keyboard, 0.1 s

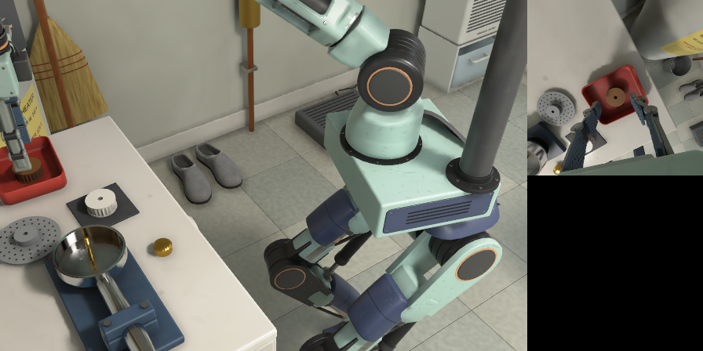R -406 611 775, 0 100 0, -30 0 96, 64. Base. Camera 678, 0 66 75, 100 0 0

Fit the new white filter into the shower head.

> d12 r12 s7 q1
